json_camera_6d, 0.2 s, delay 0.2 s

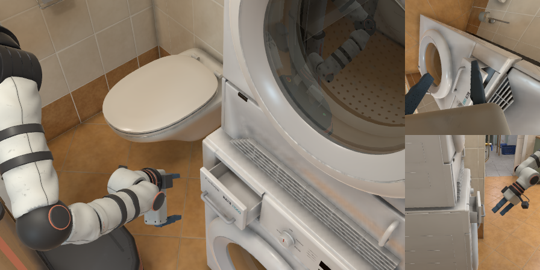R -74 113 1158, 45 1 89, -4 -100 3, 96. Camera 1776, -2 -64 -77
{"arm": {"position": [-0.074, 0.113, 1.158], "rotation": [-0.893, 0.045, 0.447, -0.036, -0.999, 0.029], "gripper": 0.096}}

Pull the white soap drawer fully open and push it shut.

{"arm": {"position": [-0.077, 0.129, 1.154], "rotation": [-0.853, -0.072, 0.517, 0.014, -0.993, -0.117], "gripper": 0.096}}
